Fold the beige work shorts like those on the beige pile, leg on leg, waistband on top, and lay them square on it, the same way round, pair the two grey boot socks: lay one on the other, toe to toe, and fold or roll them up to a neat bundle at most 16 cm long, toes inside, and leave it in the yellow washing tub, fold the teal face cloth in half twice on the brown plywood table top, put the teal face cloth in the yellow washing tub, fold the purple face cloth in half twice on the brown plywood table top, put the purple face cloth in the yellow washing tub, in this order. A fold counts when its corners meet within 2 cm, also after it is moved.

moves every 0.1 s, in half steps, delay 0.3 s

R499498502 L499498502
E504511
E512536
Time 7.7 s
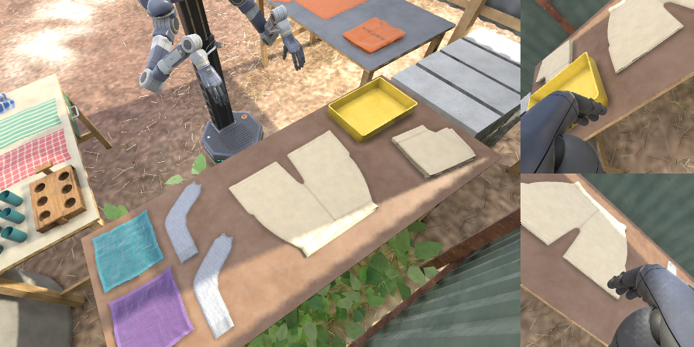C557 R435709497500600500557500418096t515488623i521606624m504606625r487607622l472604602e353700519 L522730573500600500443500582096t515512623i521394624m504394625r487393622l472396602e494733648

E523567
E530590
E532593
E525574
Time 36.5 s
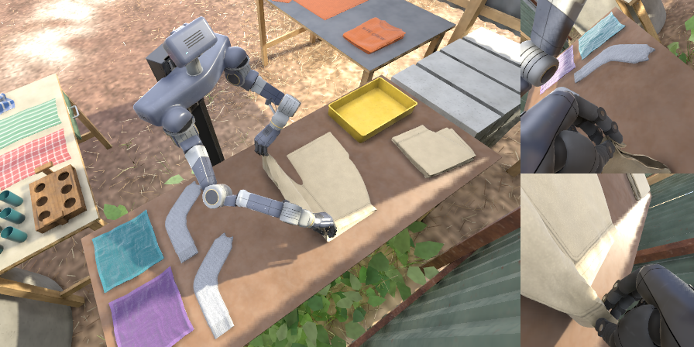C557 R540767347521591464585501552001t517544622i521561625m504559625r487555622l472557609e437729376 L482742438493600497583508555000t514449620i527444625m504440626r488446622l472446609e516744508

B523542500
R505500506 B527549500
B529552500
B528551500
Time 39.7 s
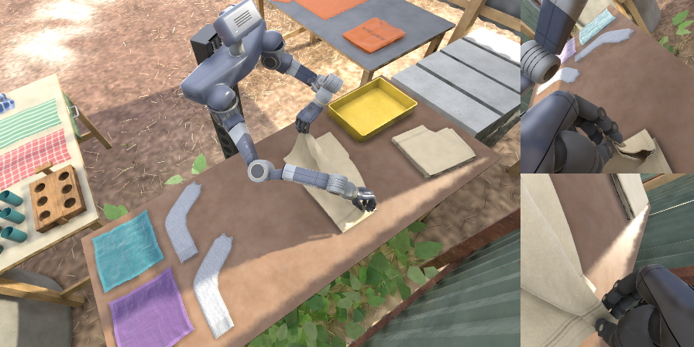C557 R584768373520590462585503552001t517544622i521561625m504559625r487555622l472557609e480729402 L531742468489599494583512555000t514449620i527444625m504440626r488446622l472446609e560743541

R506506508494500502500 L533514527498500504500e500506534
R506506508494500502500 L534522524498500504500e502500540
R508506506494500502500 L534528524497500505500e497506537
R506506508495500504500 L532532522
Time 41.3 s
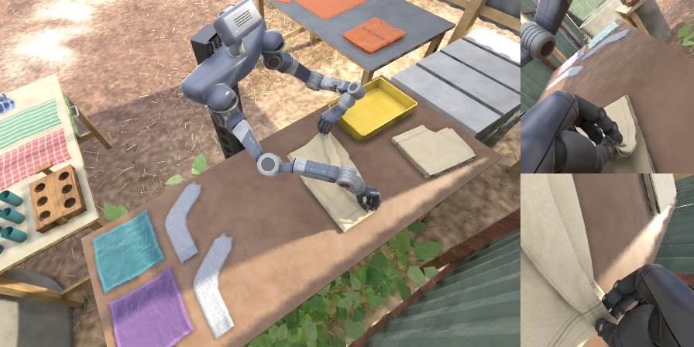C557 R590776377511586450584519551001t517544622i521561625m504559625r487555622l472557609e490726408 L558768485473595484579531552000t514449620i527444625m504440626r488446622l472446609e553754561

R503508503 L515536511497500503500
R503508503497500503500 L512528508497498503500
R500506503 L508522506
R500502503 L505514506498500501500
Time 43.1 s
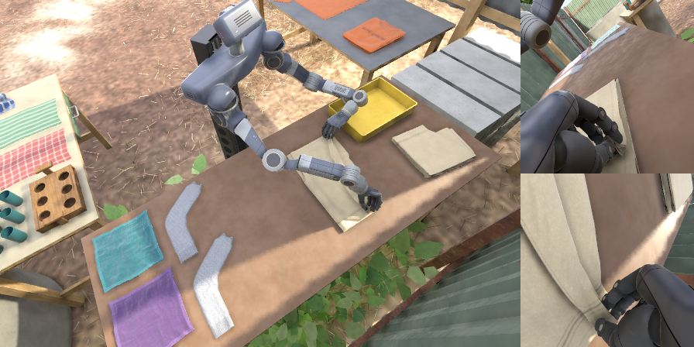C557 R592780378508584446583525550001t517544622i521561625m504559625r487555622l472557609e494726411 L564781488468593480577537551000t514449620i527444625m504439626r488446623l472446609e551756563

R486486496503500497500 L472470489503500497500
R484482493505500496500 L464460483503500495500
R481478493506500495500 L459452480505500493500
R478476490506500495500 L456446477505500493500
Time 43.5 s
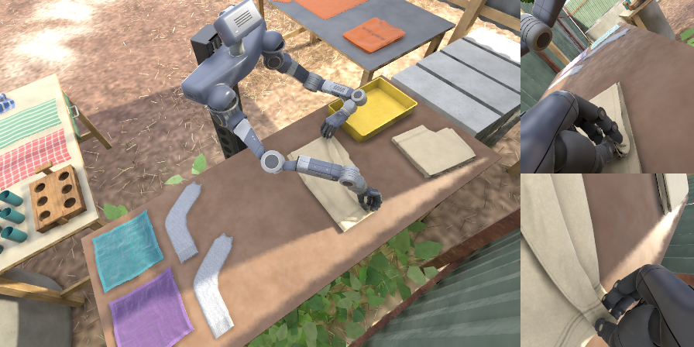C557 R591778377509585447583522551001t517544622i521561625m504559625r487555622l472557609e492726409 L560777486469593482578536552000t514449620i527444625m504439626r488446622l472446609e551756562

R478476490506500495500 L455444475503500495500e515484490
R478476490506500495500 L455444475503500495500
R477476491505500493500 L455442475503500495500
R477478488505500493500 L455442475502500496500
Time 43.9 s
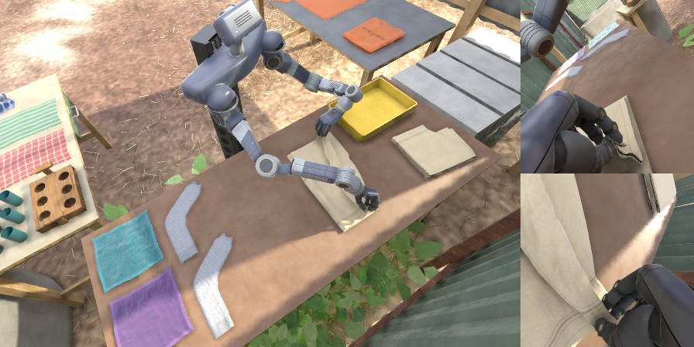C557 R588774375512586451584517552001t517544622i521561625m504559625r487555622l472557609e488727406 L553767482474595484579530553000t514449620i527444625m504439626r488446622l472446609e552755561

R477478488505500496500 L455444475502500496500
R478478490503500497500 L454444474503500495500
R478478490505500496500 L454446474503500495500
R477480488505500496500 L453450472502500496500e521468466
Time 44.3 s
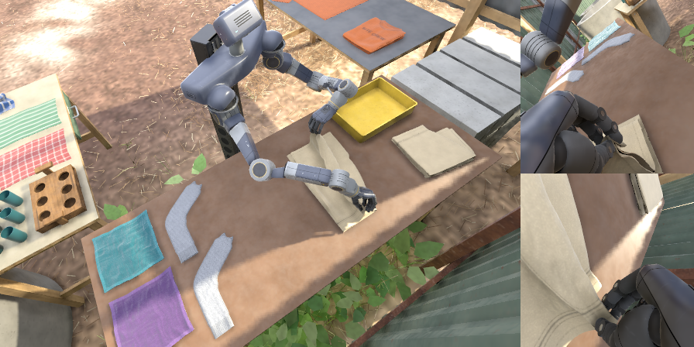C557 R583769373516587454585511552001t517544622i521561625m504559625r487555622l472557609e482728402 L543755476478597487580526553000t514449620i527444625m504439626r488446622l472446609e556751557

R475480489505500496500 L450454472502498496500e520466465
R475480489503500497500 L448458473503500495500
R475480489503500497500e482494489 L447460472503500495500
R477482488505500496500e481494490 L444462469503500495500
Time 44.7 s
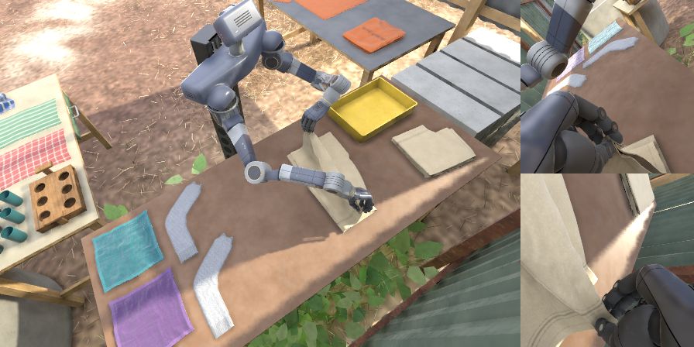C557 R578764370519588457585507553001t517544622i521561625m504559625r487555622l472557609e476729399 L532742469482598490581521554000t514449620i527444625m504439626r488446622l472446609e562742547

R476482487505500496500 L443464470502500493500
R475482489503500497500 L443466470502500493500
R475484489503500497500 L444470471502500496500
R479486491503500497500 L452476475502500496500
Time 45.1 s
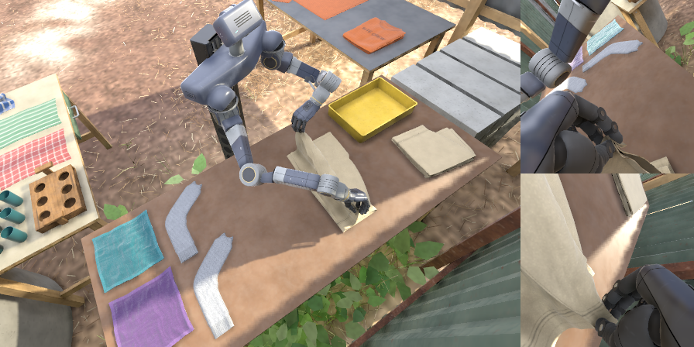C557 R574761368521589460585504553001t517544622i521561625m504559625r487555622l472557609e472729398 L522735463486599492582516555000t514449620i527444625m504439626r488446622l472446609e564736539

R484488493503502497500 L462480480
R490492498 L474486488502500499500
R494494500 L483492496
hold
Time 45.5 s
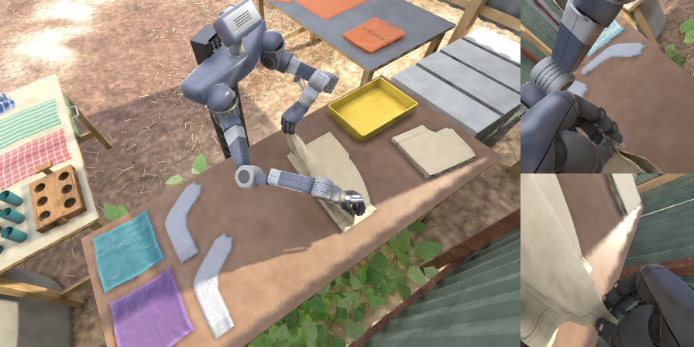C557 R569758365523590462585500553001t517544622i521561625m504559625r487555622l472557609e468729396 L511729456490599494583511555000t514449620i527444625m504439626r488446622l472446609e564729528

hold
hold
hold
hold
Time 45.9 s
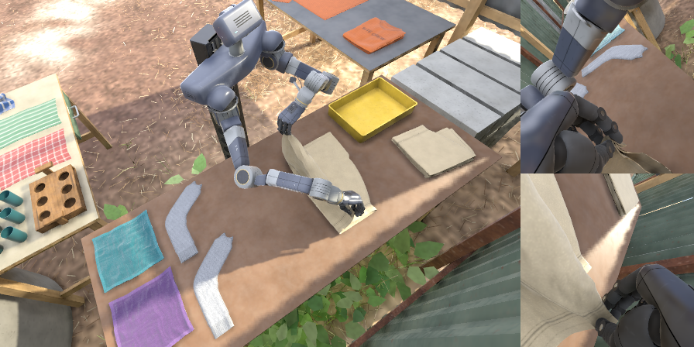C557 R568758364523590463585500552001t517544622i521561625m504559625r487555622l472557609e467729396 L508728455491599495583511555000t514449620i527444625m504439626r488446622l472446609e563726524

hold
L501500504
R501500504 L505502506
R505502506 L512506511498500501500
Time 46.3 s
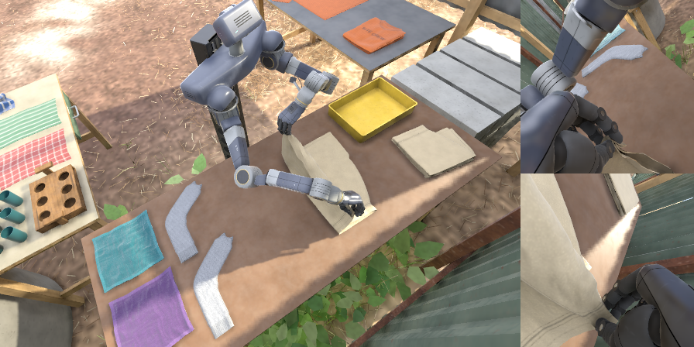C557 R568758364523590462585500552001t517544622i521561625m504559625r487555622l472557609e467729396 L508728455490599495583511555000t514449620i527444625m504439626r488446622l472446609e563727524

R508504509498500501500 L519510516e508512528
R512504511 L525514520498500501500
R513504512497500503500 L531518524498498501500
R514506514 L533522527497500503500
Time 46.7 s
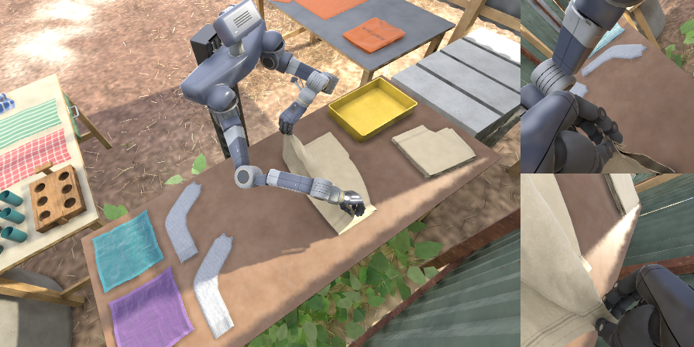C557 R569758365523590462585500552001t517544622i521561625m504559625r487555622l472557609e467729396 L510729456490599494583512555000t514449620i527444625m504439626r488446622l472446609e563728525

R517508514496500501500 L536524527497500503500
R517510514496500501500 L536526527498500504500
R517510514497500503500 L536526527
R516510513497500503500 L536526527498500501500
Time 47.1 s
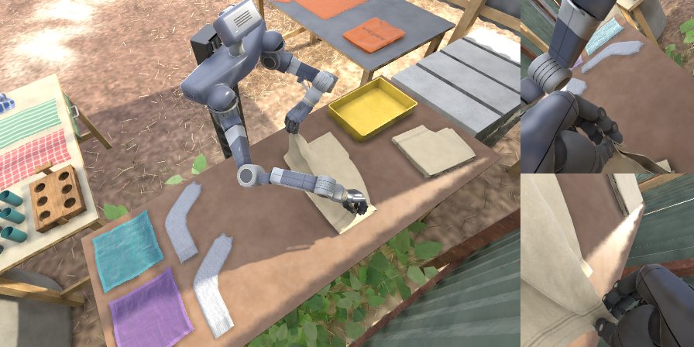C557 R573760367522589460585503552001t517544622i521561625m504559625r487555622l472557609e471729397 L518735461488599493582514555000t514449620i527444625m504439626r488446622l472446609e564734535

R515510511497500503500 L538526526497500503500
R513510512497500503500 L536528527498500504500
R513510512497500503500 L536530527498500504500
R516512513497500503500 L536530524e493518535
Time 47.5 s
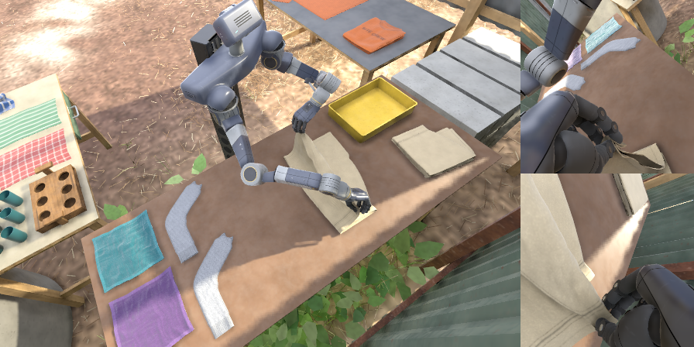C557 R577763369520589459585506552001t517544622i521561625m504559625r487555622l472557609e474729399 L526741467486599491582517555000t514449620i527444625m504439626r488446622l472446609e562741543

R515512511497500503500 L536530524497500503500e492516533
R515512511496500501500 L535530523498500504500
R512512511496500501500 L534532524498500504500
R512512511497500503500 L532532522497500503500
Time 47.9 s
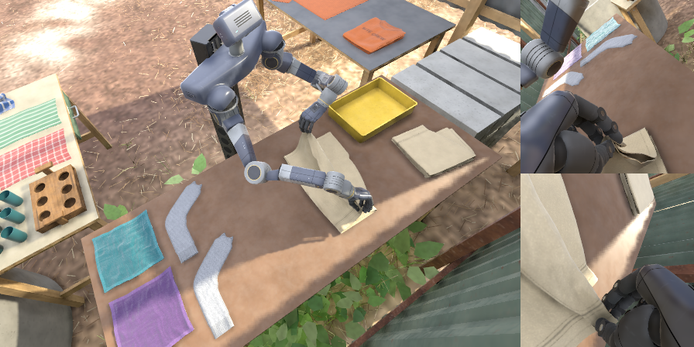C557 R580766371518588457585509552001t517544622i521561625m504559625r487555622l472557609e478729400 L535748472483598489581520554000t514449620i527444625m504439626r488446622l472446609e560745551

R512512511497500503500 L532534522497500503500
R511514509495500504500 L531536521498500504500
R511514509495498504500 L530538519498500504500
R512514508495498504500 L530538519497500505500
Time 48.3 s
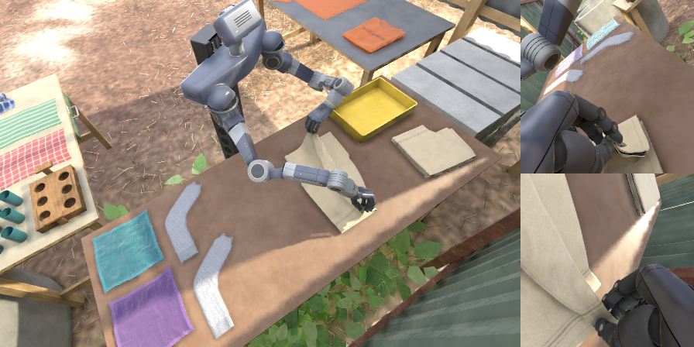C557 R583769373516588454585511552001t517544622i521561625m504559625r487555622l472557609e481729402 L542755476480597487581524554000t514449620i527444625m504439626r488446622l472446609e557750557

R512514508495500504500 L528540518495500507500
R511516509495500504500 L527540519497500505500
R511516509495500504500 L526542518497500505500
R509518508495500504500 L524542516497500505500e493506511
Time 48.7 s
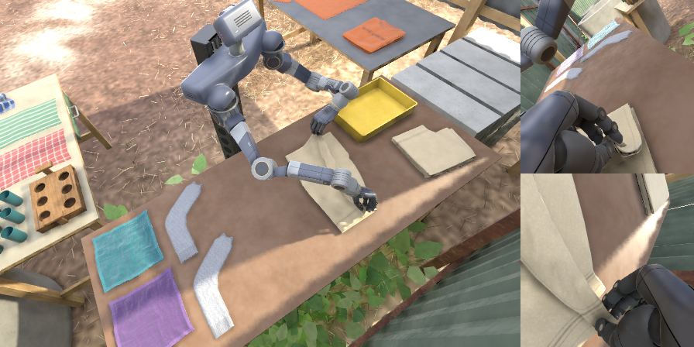C557 R586772375514587452584515552001t517544622i521561625m504559625r487555622l472557609e484728404 L548762480476596485580528553000t514449620i527444625m504439626r488446622l472446609e554753559

R509518508495500504500 L523542515497500505500e495504510
R508516506495500504500 L522540513495500504500
R506514508495500504500 L518538511497500503500
R504512505 L513530510498500504500
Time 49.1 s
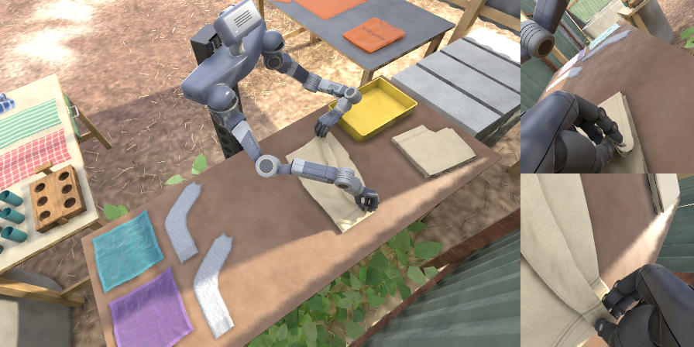C557 R588776376511586449583520552001t517544622i521561625m504559625r487555622l472557609e488728406 L554772483471594483578533553000t514449620i527444625m504439626r488446622l472446609e551756562

R504510505497500503500 L509524508
R500506503 L505516506498500501500
R500502503 L504508505
hold
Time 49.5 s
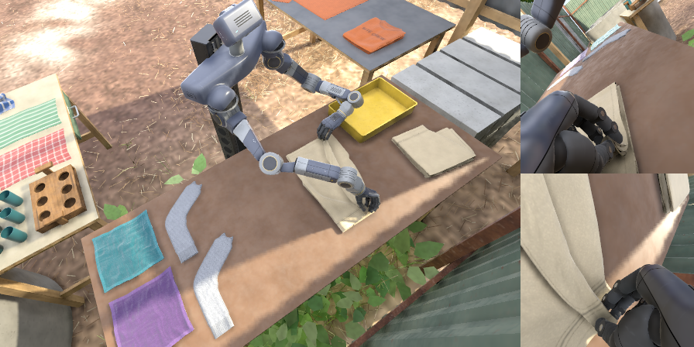C557 R590780377509584447583523551001t517544622i521561625m504559625r487555622l472557609e491728409 L557780485468593481577537552000t514449620i527444625m504439626r488446622l472446609e549757563

L498500501
hold
hold
R500498503502500496500t503530483 L500500503502500496500t506475485
R500498503503500495500t502521489i499484494m501493497r500502500l500502500 L501498502505500493500t504484491i494514494m501510496r500500499l500498500
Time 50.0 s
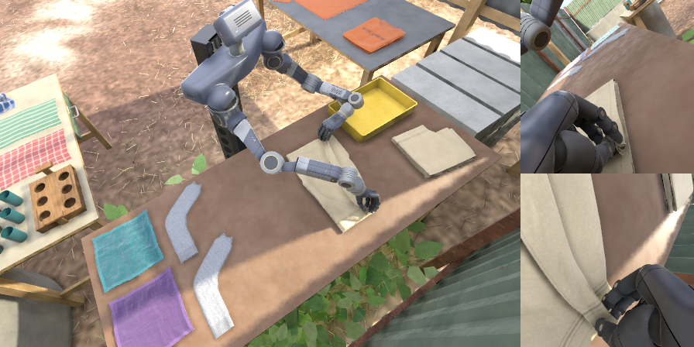C557 R590781377509584447583524551001t517544622i521561625m504559625r487555622l472557609e492728410 L558782486468593480577538552000t514449620i527444625m504439626r488446622l472446609e549758563

R500500503505500493500t499502499i499494498m500499499r500505500l500505500 L503498503506500492500t502503500i495504498m501504498r500496499l500494500
R501500504505500493500t498489502i500501500m500503500r500507500l500507500 L500498503505500490500t501516504i496498500m500501499r500494499l500493500
R501500504505500493500t498484502i500505500m500506500r500509500l500508500 L500500503505500490500t502521504i496493500m500498499r500491500l500493500
R503498503505500493500t498486502i500504500m500504500r500504500l500504500 L503500503505500490500t503517504m500498500r500495500
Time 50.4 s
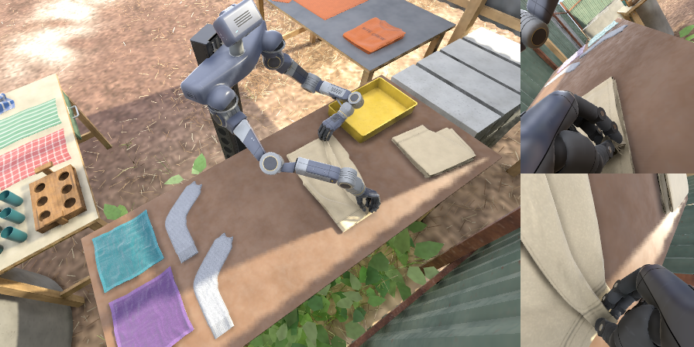C557 R591781377511585448583521551001t517544622i521561625m504559625r487556622l472558609e491728409 L559782486471594483578534552000t514449620i526444625m504439626r488445622l472444609e549758563

R501500502505500493500t499488501i500506500m500506500r500505500l500506500 L501498502505500490500t501512501i498492500m500495500r500495500l500494500
R500500503506500495500t500495500r500504500 L501498502505500490500t500504500i500496500l500495500
R500500503506500495500t501497500i500504500m500504500r500505500l500505500 L501500502505500490500t499503499i500496500m500495500r500495500l500494500
R501500504505500493500t501497500i500504500m500504500r500505500l500505500 L501500504506500492500i500497501m500495501r500496500l500495500
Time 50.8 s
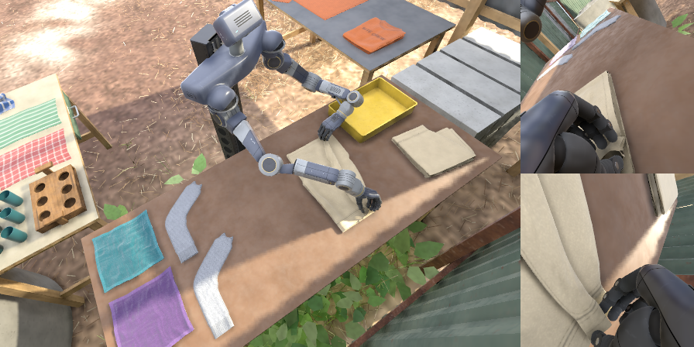C557 R592781378515586451584515552021t515528624i521565625m504564625r487564622l472566609e490730409 L560782487478597486580526554017t516470625i521437625m504438625r488437622l472436609e550757563

R501500504505500493500i500504500m500504500r500504500 L501498504505500493500t500503500i500496500m500496500r500496500l500496500
R501498504505500493500t500496500i500504500m500504500r500504500l500504500 L501498502505500490500t500504500i500496500m500496500r500496500l500496500
R500500503505500493500i500503500m500503500r500503500l500503500 L501500502505500490500m500497500r500496500l500497500
R500500503505500493500t500496500i500504500m500504500r500504500l500504500 L500500503505500490500t500504500i500496500m500496500r500496500l500496500
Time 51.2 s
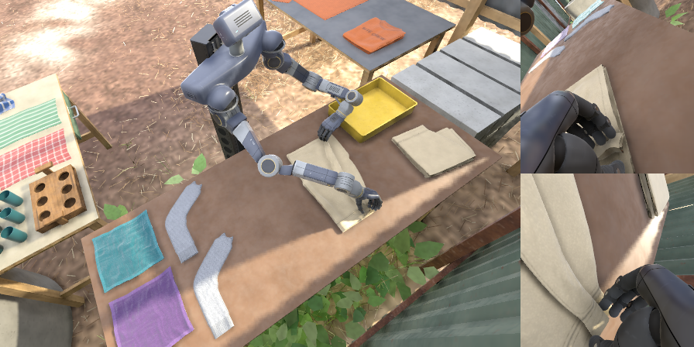C557 R593782378519587455585509552032t515523624i521570625m504570625r487571622l472573609e489731409 L561782487484598491582519555027t515474624i521432625m504432625r488432621l472429609e551756564

R500500503505500493500t500496500 L500500503505500490500t500504500m500496500r500497500
R501498504503500495500r500502500 L501498502505500493500
L501498502503500495500i500499500m500499500
R498500501502500499500
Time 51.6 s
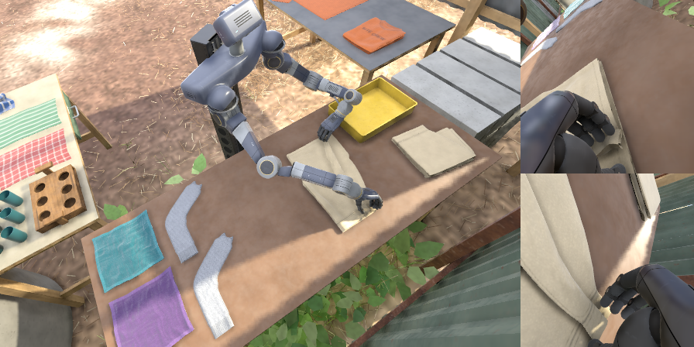C557 R594782379524588459585502553042t515519624i521575625m504575625r487576622l472578609e488734409 L562782488492600495583510555037t515479624i521427625m504427625r488426622l472424609e552755564

Re504492499
hold
hold
L496500501
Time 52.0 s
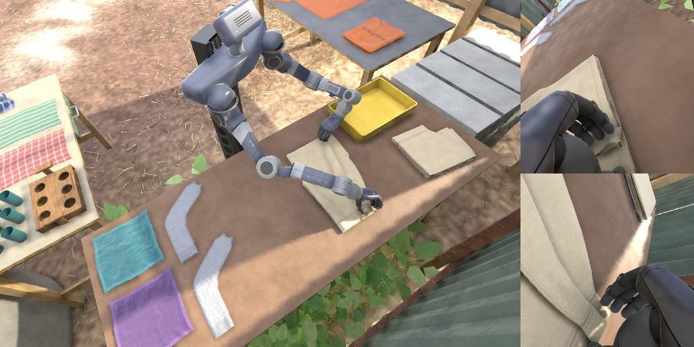C557 R594782379525588460585500553044t515517624i521576625m504576625r487576622l472578609e488734410 L562782488494600497583507555040t515481624i521426625m504425625r488425622l472424609e552754564

R496496501502500499500t500502500r500497500l500498500 L496500501502500499500t500499500r500502500l500502500e507494502
R493496501505500496500t500501500r501500500l501500500 L494500500503500495500t501495500i500502500m500501500r500505500l500505500
R492498499506500492500r500498500l501498500 L494498500505500490500t500499500i500501500m500502500r500501500l500501500
R492498499508500491500t500505500i500498500m500499500r500496500l500496500 L492498499507500489500t500496500i500502500r500504500l500503500
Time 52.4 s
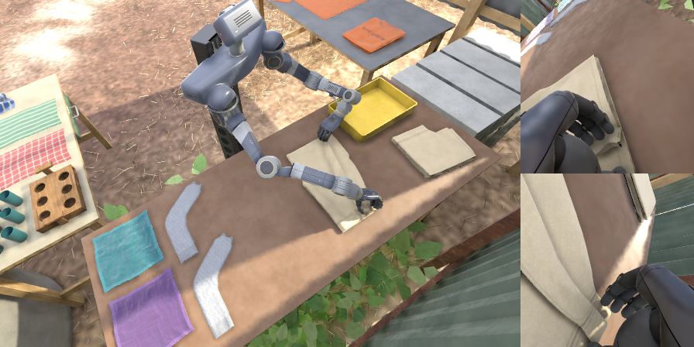C557 R594782379525588460585499553044t515517624i521576625m504576625r487576622l472578609e487733409 L562782488494600497583506555040t515481624i521426625m504425625r488426622l472424609e553754564

R492498499509500489500t500502500m500498500r500499500l500499500 L492500499507500486500t500500501r500499500l500498500
R493496498509500489500t500506500i500497500r500497500l500497500 L492500499510500484500t500497500i500502500r500503500l500503500
R494498500511500488500t500499500i500499500m500498500r500501500l500501500 L493500501510500484500t500501500i501500500r499500500l501501500
R498498501509500492500t500503500i500499500m500499500r500497500l500497500 L497500503508500488500i500500501m500501500r500499500l501499500
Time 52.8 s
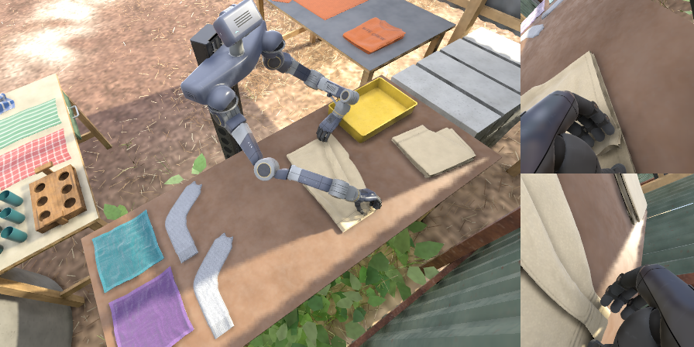C557 R593782379531589465585491552039t515521624i521574625m504575625r487572622l472575609e484736408 L561782487503600501583497555034t515477624i521428625m504427625r488430622l472427609e553753564

R503498503505500496500t500499500i500501500m500501500r500501500l500501500 L501500504507500489500t500501500i500499500m501500500r500499500l500499500
R509496508t500499500i500499500m500499500 L508498506505500490500i500501500m500502500r500499500l500499500
R512496511t500499500i500501500m500501500r500501500l500501500 L515498511505500493500m499500500r500501500l500501500
R517496514t500505500i500498500m500499500r500497500l500496500 L517500514503500495500t500495500i500504500m500501500r500505500l500505500
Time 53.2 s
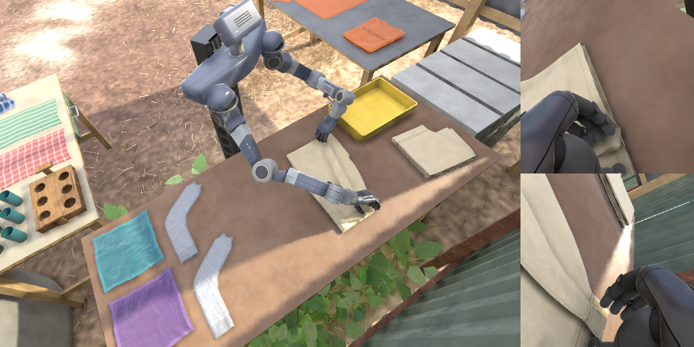C557 R593782379536589471584483551036t515522624i521573625m504574625r488571622l472573609e484738409 L561783488513599508582485555035t515478624i521428626m504428625r487429622l473427609e555752563

R517498514t500501500m500498500r500499500l500499500 L520500514503500495500t500498500i500502500m500502500r500501500l500501500
R519498516t500505499i500497500m500498500r500497500l500497500 L521498516505500493500t500495499i500503499r500504500l500504500
R517498514t500499500i500499500m500498500r500501500l500501500 L521498516505500493500t500501500i500501500m500502500r500499500l500498500
R517498514t500503500m500501500r500497500l500497500 L519500513503500495500t500501500m500502500
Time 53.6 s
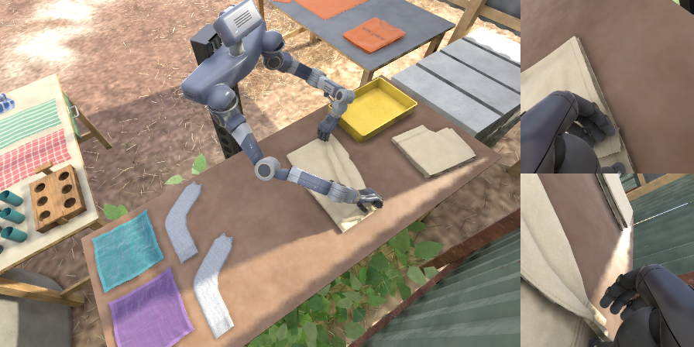C557 R597781381536589471584483552034t515524624i521572625m504573625r488571622l472572610e487737410 L565782490517598511581479554030t515475624i521431625m504429625r487432622l472430609e556750564

R516496513t500498500i500501500m500501500r500500499l500500499 L518500511502500496500i500499500m500501500r500499500l500499500
R515496511t500503500i500498500m500499500r500496500l500497500 L516500513t500496500i500501500m500501500r500504500l500505500
R512496511t500499500i500499500m500497500r500501500l500502500 L515500511t500501500i500501500r500502500l500503500
R512496511t500504500i500499500m500499500r500499500l500499500 L515498511t500496500i500503500m500501500r500504500l500504500
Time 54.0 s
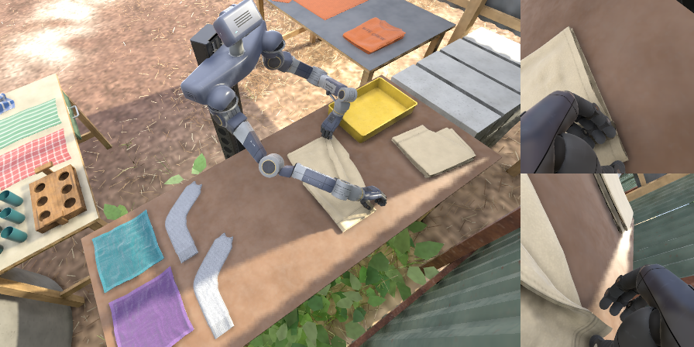C557 R601782383536589471584483552032t515525624i521571625m504572625r488569622l472571609e490735412 L569782493521597513581475554028t515475624i521432625m504431625r487431622l472429609e557749565

R511496509t500499500i500499500m500498500r500502500l500501500 L515498511t500501500i500499500m501500500r500499500l500499500
R511498509t500502500m500500501r500497500l500497500 L515500511t500496500i500501500m500501500r500503500l500502500
R511498509t500498500m500499500r500501500l500501500 L513500510t500501500m499500500r500499500l500499500
R508496509m500499500 L509500508i500501500m500501500r500498500l500498500
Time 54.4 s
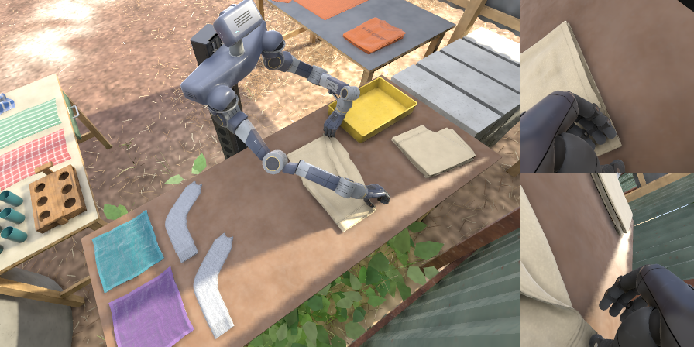C557 R605781385536589471584483552029t515526624i521570625m504570625r488569621l472571609e495732415 L573782496522597514580475554025t515472624i521433625m504432625r487435622l472433609e557748566

R504496507 L508500506m500501500
L504500505
R500498503 L503498503
hold
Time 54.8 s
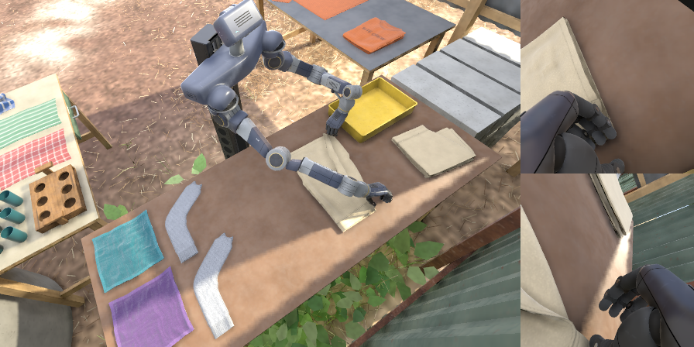C557 R607781387536589471584483552030t515525624i521569625m504569625r487569621l472571609e498730418 L576783497521597514580475554025t515473624i521433625m504433625r487433622l472431609e557747567

R497496503
hold
hold
hold
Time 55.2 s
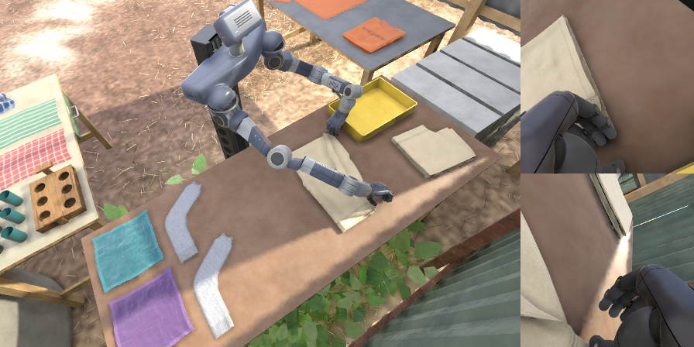C557 R608781387536589471584483552030t515524624i521569625m504569625r487570621l472571609e499729418 L577783498521597513580475554025t515473624i521433625m504433625r487433622l472431609e557747567

hold
R494498502
R493496504
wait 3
L493490498i500499500r500499500l500499500
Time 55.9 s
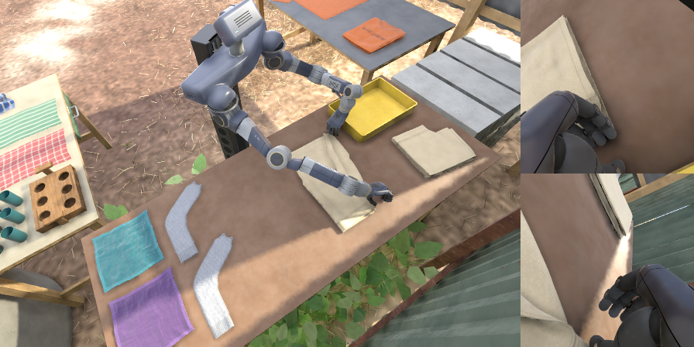C557 R607781387536589471584483551030t515524624i521569625m504569625r487570621l472571609e499730418 L577783498522597514580475554025t515473624i521433625m504433625r487433622l472431609e557747567

L489480493e507488496
L482466489e512482492
L477458483t500501500i500499500m500499500r500499500l500499500e519474489
L471470475500504500500e518478484
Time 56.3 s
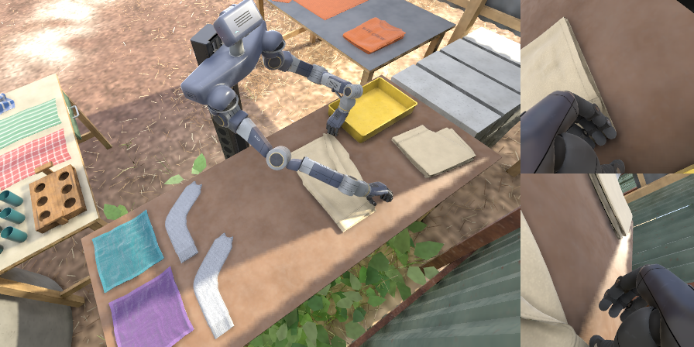C557 R607781387536589471584483552030t515524624i521569625m504569625r487570621l472571609e498730418 L576781497521597513580475554025t515473624i521433625m504433625r487432622l472430609e557747567

L470488468500510500500t500502500i500498500m500498500r500498500l500498500
L472498458500512500500
L477500451500510500500t500502500i500498500m500498500r500498500l501498500
L483500443500510500500
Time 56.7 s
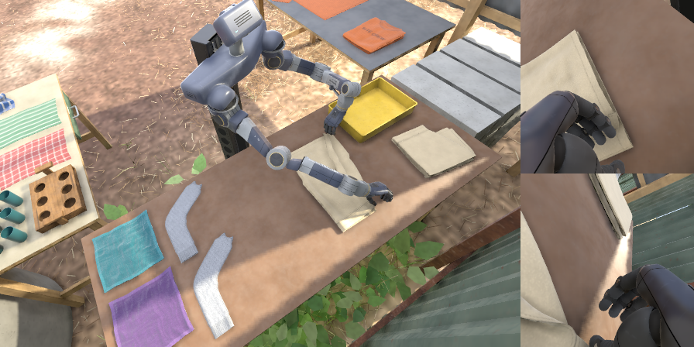C557 R607781387536589471584483552030t515524624i521569625m504569625r487570621l472571609e498730418 L571775493522597513582474552027t515474624i521432625m504432625r487431622l472430609e561743565

L485498436500512500500t500502500i500498500m500498500r500498500l500498500
L490498430500512500500i500499500r500499500
L495500423499512498500t500503500i500498500m500498500r500498500l500498500
L498502415499510498500
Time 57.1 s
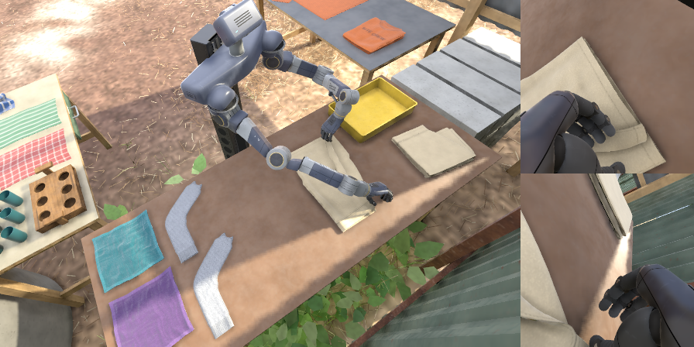C557 R607781387536589471584483552030t515524624i521569625m504569625r487570621l472571609e498730418 L567775481523597512586474545031t515476624i521430625m504430625r487429622l473427609e563741556

L503500408500510500500t500502500i500498500m500498500r500498500l500498500e498460408
L508500401500512500500e488452397
L511500399499512498500t500502500i500499500m500498500r500499500l500498500e475450390
L509502408499510498500m500499500l500499500e464452396
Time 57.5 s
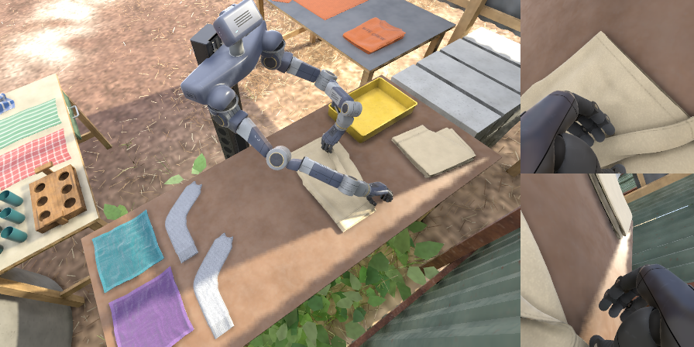C557 R607781387536589471584483552030t515524624i521569625m504569625r487570621l472571609e498730418 L567775460524597510590474536036t515479624i521427625m504428625r487427622l473425609e564733534

L509502421499508498500i500499500r500499500
L509500440499506498500
L508500459
L506500479499502498500
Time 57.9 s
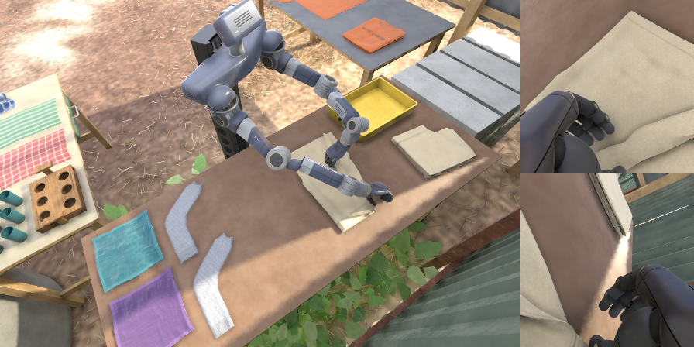C557 R607781387536589471584483551030t515524624i521569625m504569625r487570621l472571609e498730418 L569776442524597509592474530039t515480624i521426625m504426625r487426622l472424609e559725516

hold
L498498504
hold
hold
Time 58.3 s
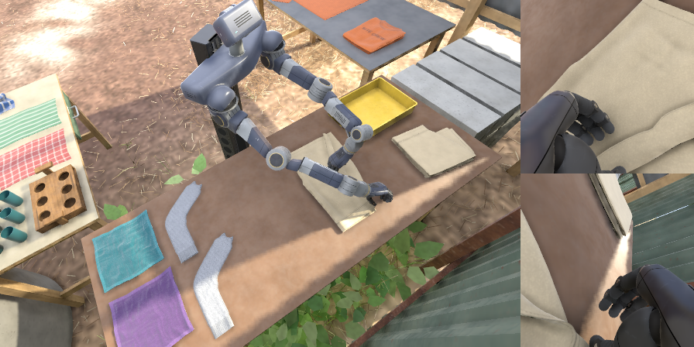C557 R607781387536589471584483552030t515524624i521569625m504569625r487570621l472571609e498730418 L570776433525597508593474527040t515481624i521426625m504426625r487425622l472424609e549717501

hold
hold
L497498505
L496498508
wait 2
